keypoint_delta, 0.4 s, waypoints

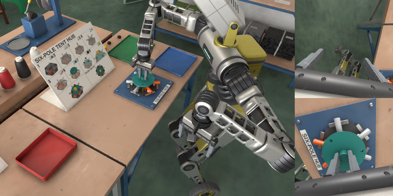R 12 917 1063, 0 100 0, -88 0 47, 23. L 197 757 525, 0 100 0, -73 0 68, 110. Base. Camera 997, 3 71 70, 100 -4 0

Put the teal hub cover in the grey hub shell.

R500509500479501510519501489 L500500500 B500500500
